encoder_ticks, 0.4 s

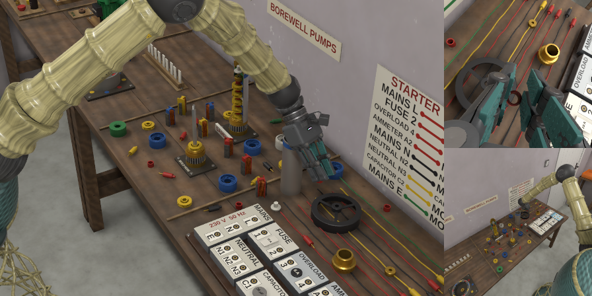R joints 138 26 -4 98 -78 -52 128, 736 -610 170, 0 -62 -79, -100 -1 0, 18. Torso joints 639. Base. Camera -386 -1409 1248, 56 58 -59, 72 -70 -1
3616,2348,2006,3167,1156,1454,3499,18,639,0,0,2048

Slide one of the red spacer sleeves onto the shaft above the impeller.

3650,2285,2053,3241,1192,1418,3562,0,639,0,0,2048
